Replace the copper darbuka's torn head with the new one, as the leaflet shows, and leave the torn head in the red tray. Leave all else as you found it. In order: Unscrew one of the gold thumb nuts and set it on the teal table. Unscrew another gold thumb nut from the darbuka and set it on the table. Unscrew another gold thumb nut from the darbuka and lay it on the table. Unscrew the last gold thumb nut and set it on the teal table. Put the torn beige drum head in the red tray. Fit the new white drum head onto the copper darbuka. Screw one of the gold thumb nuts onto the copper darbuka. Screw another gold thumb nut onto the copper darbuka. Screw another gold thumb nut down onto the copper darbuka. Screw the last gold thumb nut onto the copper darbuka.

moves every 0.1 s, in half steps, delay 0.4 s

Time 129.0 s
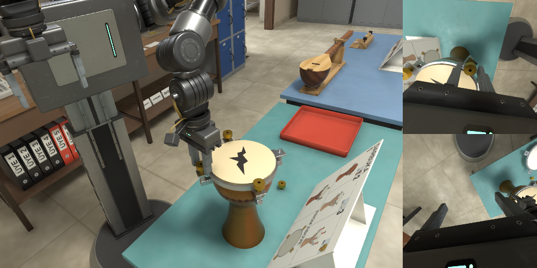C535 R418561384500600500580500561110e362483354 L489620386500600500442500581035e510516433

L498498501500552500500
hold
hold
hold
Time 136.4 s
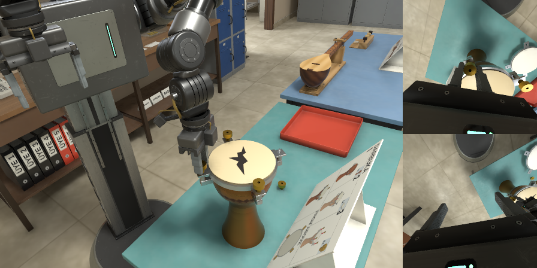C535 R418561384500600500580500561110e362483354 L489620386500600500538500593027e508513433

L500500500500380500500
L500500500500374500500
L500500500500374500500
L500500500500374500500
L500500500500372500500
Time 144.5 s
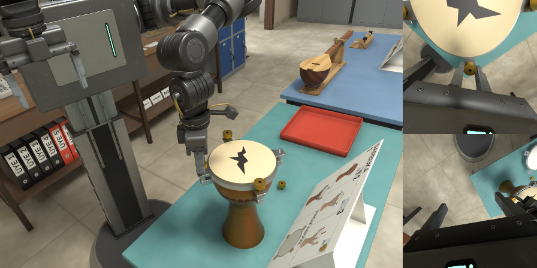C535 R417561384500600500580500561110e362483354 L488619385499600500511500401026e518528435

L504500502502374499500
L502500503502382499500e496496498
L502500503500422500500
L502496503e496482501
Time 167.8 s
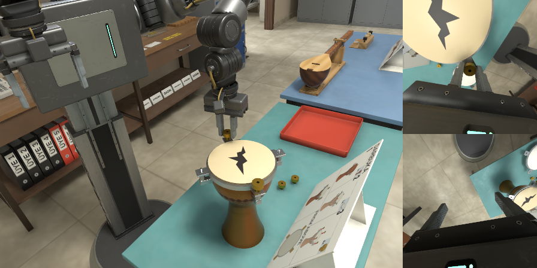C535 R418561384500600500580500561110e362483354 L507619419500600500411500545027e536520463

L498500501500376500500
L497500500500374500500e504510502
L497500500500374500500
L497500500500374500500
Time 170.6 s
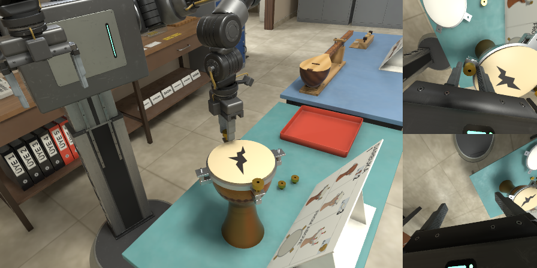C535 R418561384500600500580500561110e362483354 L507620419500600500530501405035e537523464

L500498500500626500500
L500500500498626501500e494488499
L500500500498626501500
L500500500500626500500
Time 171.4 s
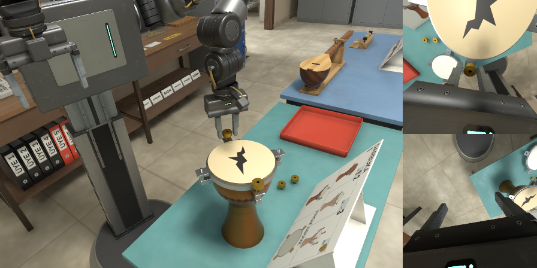C535 R418561384500600500580500561110e362483354 L507620419500600500401500489035e535518463

L500498500500626500500
L500498500500626500500
L500500500500626500500
L498500501500620500500
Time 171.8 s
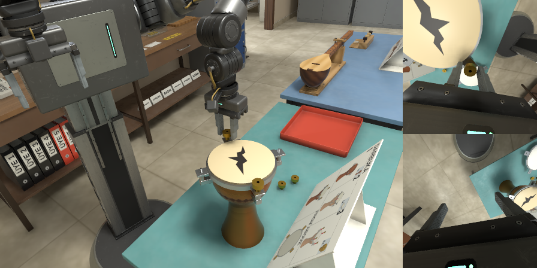C535 R418561384500600500580500561110e362483354 L507620419500600500428500570035e535518463

L500500500500576500500e496490498
L500500500500532500500
hold
hold
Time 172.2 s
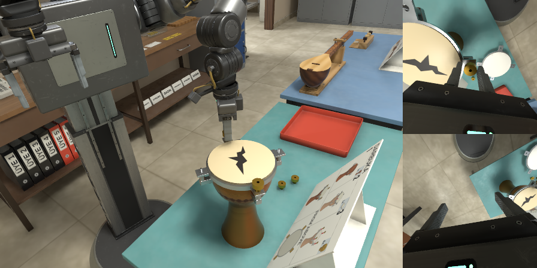C535 R418561384500600500580500561110e362483354 L507619419500600500508500600035e534516463

hold
L500500500500498500486
hold
L500500500500500500500
hold
L500498500500474500500
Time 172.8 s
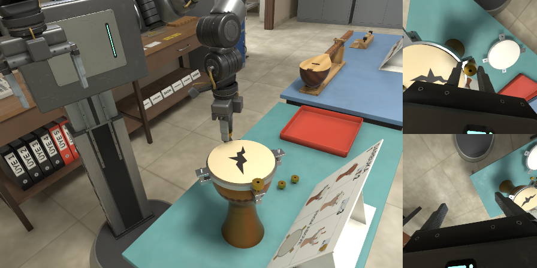C535 R418561384500600500580500561110e362483354 L507620419500600500532500595035e534515462

L500498500500426500494
L500498500500390500500
L500498500500376500500e505508504
L500498500500374500500
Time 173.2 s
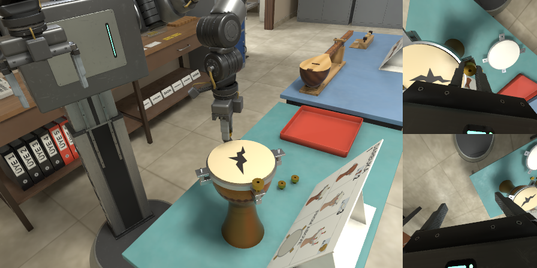C535 R418561384500600500580500561110e362483354 L507620419500600500531500595026e534515462

L499498498500374500500
L499498498500374500500e505508504
L500500500499374498500
L500500500499374498500
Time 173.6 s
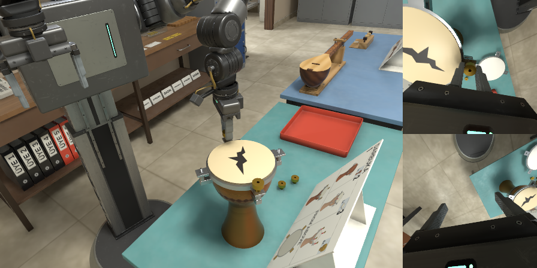C535 R418561384500600500580500561110e362483354 L507620419500600500467500595025e535517463

L502500499499374498500e505510504
L500498497500374500500
L500498497500372500500
L500500497499374498500e504508502
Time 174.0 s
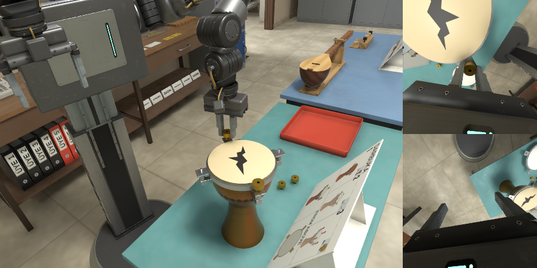C535 R418561384500600500580500561110e362483354 L507619419500600500406500535025e536519463

L500500500499374498500
L500500500499374498500
L500498497500374500500e504508502
L500498497500374500500
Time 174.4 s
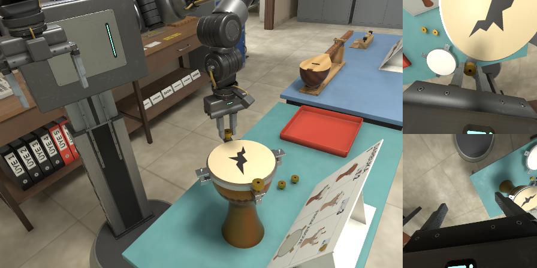C535 R418561384500600500580500561110e362483354 L507619419500600501414500449025e537522464

L500500500500374500500e500504500
L500500500500374500500
L500498500500376500500
L500498500500374500500
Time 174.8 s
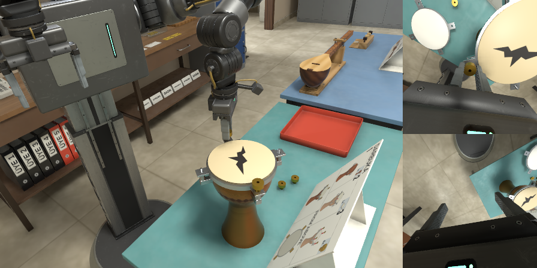C535 R418561384500600500580500561110e362483354 L507619419500600500485500401025e538524464

L500498500500374500500e505510504
L500498500500374500500
L499498498500374500500e499500498
L499498498500398500510e496490498
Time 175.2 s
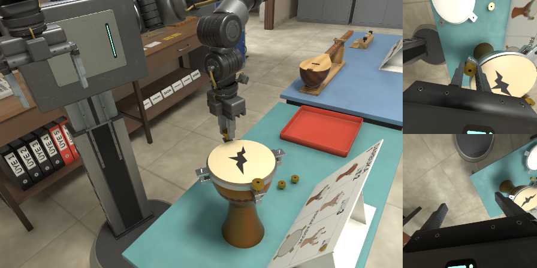C535 R418561384500600500580500561110e362483354 L507619419500600500566500425025e538526465

L497500500500446500500
L500500500
hold
L501500502500528500500
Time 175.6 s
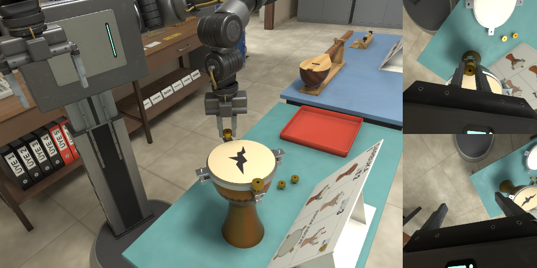C535 R418561384500600500580500561110e362483354 L507619419500600500600500504025e539528465

L500500503500574500500
L498500501500610500500e499492498
L499500498500624500500
L499498498500626500500e495486496
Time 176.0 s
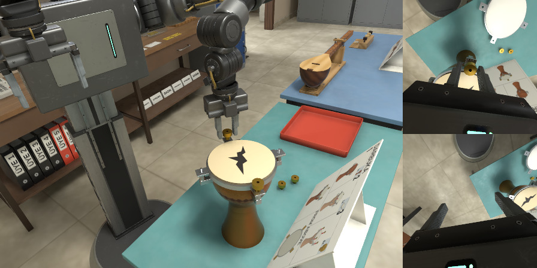C535 R418561384500600500580500561110e362483354 L507619419500600500596500528035e538526465

L501500502500626500500
L501498502500628500500
L500500500500628500500e496486498
L500500500500626500500
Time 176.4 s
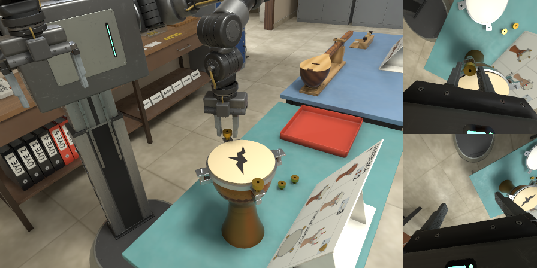C535 R418561384500600500580500561110e362483354 L507619419500600500593500464035e538525465

L500500500500624500500
L500498500500626500500e496490498
L500498500499626498500
L500500500499626498500e493484498
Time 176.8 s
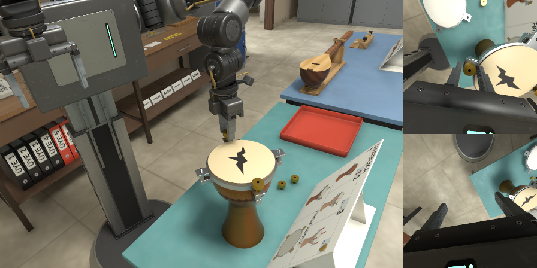C535 R418561384500600500580500561110e362483354 L507619419500600500530500405035e537523464

L498500501500626500500
L500498500500626500500
L500498500500626500500e496488498
L500502500500628500500
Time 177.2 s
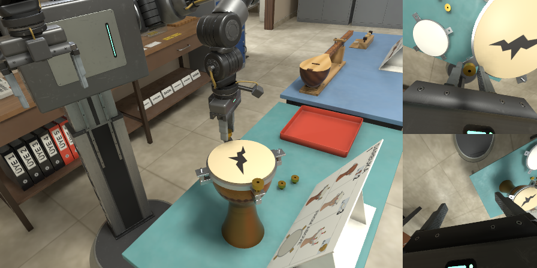C535 R418561384500600500580500561110e362483354 L507619419500600500456500410035e537521464

L500500500500628500500
L500500500500626500500e493488498
L500498500500626500500
L500500500500626500500e502504503
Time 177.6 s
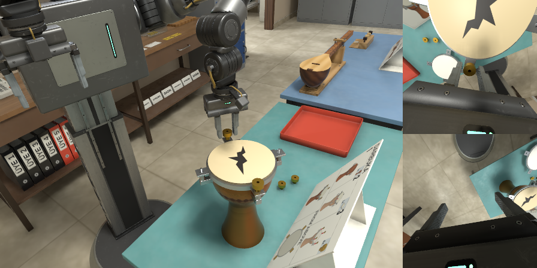C535 R418561384500600500580500561110e362483354 L507619419500600500401500488035e536519463

L500500500500626500500
L500500500500626500500
L500498500500626500500
L498500501500598500500
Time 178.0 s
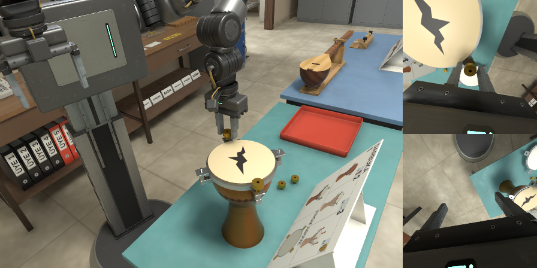C535 R418561384500600500580500561110e362483354 L507619419500600500428500570035e534516463

L498500501500554500500
hold
hold
hold
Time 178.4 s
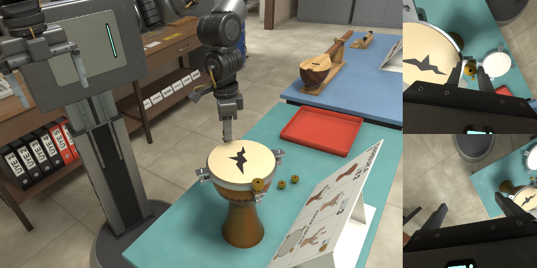C535 R418561384500600500580500561110e362483354 L507619419500600500508500600035e535517463

L500500500500498500485
hold
hold
hold
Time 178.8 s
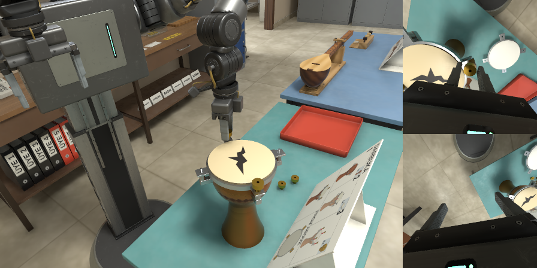C535 R418561384500600500580500561110e362483354 L507619419500600500532501595035e535516463

L500500500500474500500
L500500500500428500500
L500500500500390500500e503508500
L499500498500376500500
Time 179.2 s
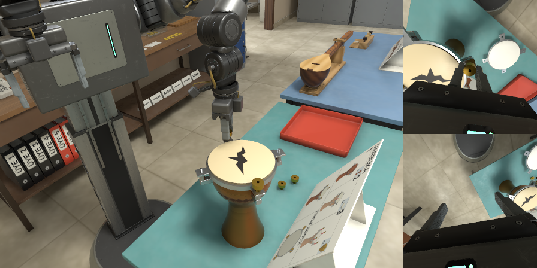C535 R418561384500600500580500561110e362483354 L507619419500600500531500595027e535517463

L499500498500374500500
L499500498500374500500
L502500499500372500500e504508502
L502500499500374500500
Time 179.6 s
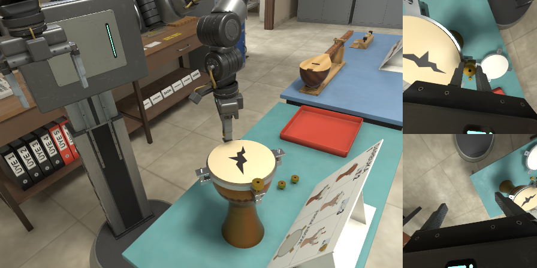C535 R418561384500600500580500561110e362483354 L507619419500600500478500598027e535518463

L502500499500374500500
L500500497498372501500e504510502
L500500497498374501500
L499500498500376500500
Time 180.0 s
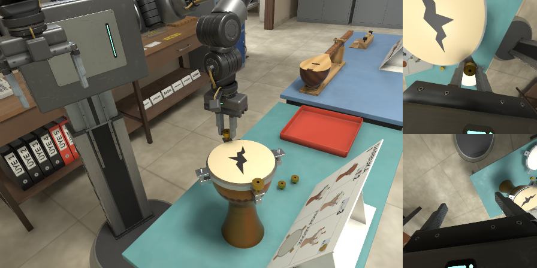C535 R418561384500600500580500561110e362483354 L507619419500600500416500554027e536520464

L499500498500374500500
L500500497500374500500e504510502
L502500499500372500500
L502500499500374500500e502504503
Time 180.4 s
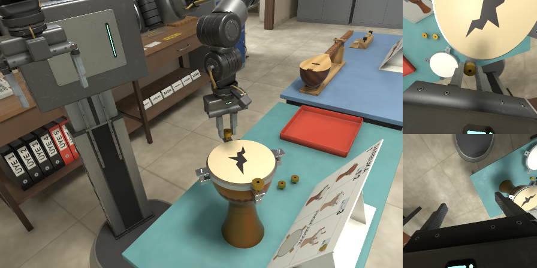C535 R418561384500600500580500561110e362483354 L507619419500600500409500459027e537522464

L500500500500374500500
L500500497500374500500
L500500497500374500500e504510502
L500500500499372498500
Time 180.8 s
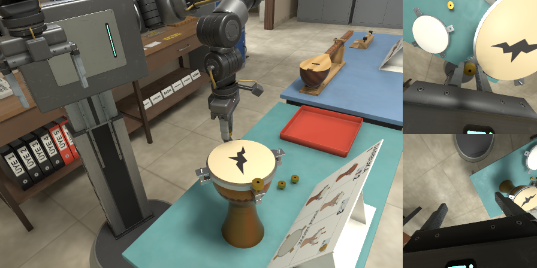C535 R418561384500600500580500561110e362483354 L507619419500600501463501407027e538524464

L500500500499372498500
L499500498500376500500e496486498
L499500498500374500500
L500500500500374500500e496492498
